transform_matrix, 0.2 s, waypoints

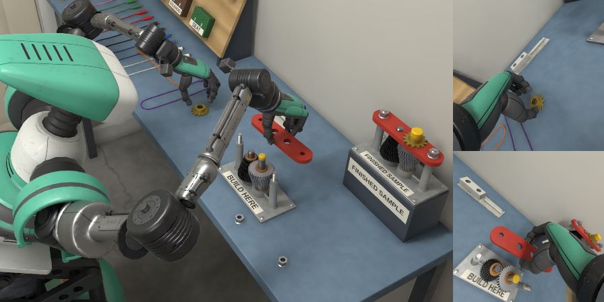R 629 -145 148, 1 -1 -100, 95 31 0, 39, tips 15 20 124, 23 74 126, 6 74 125, -10 43 56, -22 42 51. L 526 164 43, 5 -1 -100, -100 5 -5, 42, tips 15 -20 124, 21 -75 125, 4 -78 125, -12 -79 122, -28 -75 109. Base. Camera 206 -1052 1001, 23 70 -67, 95 -31 1
right matrix: -0.309 0.951 0.005 0.629 0.951 0.309 -0.005 -0.145 -0.007 0.003 -1.000 0.148; gripper: 0.039; thumb: 0.015 0.020 0.124; index: 0.023 0.074 0.126; middle: 0.006 0.074 0.125; ring: -0.010 0.043 0.056; little: -0.022 0.042 0.051
left matrix: -0.054 -0.997 0.045 0.526 -0.999 0.054 -0.006 0.164 0.003 -0.046 -0.999 0.043; gripper: 0.042; thumb: 0.015 -0.020 0.124; index: 0.021 -0.075 0.125; middle: 0.004 -0.078 0.125; ring: -0.012 -0.079 0.122; little: -0.028 -0.075 0.109
base: 0.000 0.000 0.000

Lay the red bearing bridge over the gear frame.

right matrix: -0.246 0.969 0.004 0.604 0.969 0.246 -0.006 -0.144 -0.006 0.002 -1.000 0.161; gripper: 0.024; thumb: 0.015 0.035 0.121; index: 0.023 0.066 0.124; middle: 0.006 0.066 0.123; ring: -0.011 0.044 0.055
left matrix: -0.054 -0.998 0.046 0.526 -0.999 0.053 -0.006 0.164 0.003 -0.046 -0.999 0.044; gripper: 0.037; thumb: 0.015 -0.022 0.124; index: 0.021 -0.071 0.125; middle: 0.004 -0.074 0.125; ring: -0.012 -0.075 0.122; little: -0.027 -0.073 0.109
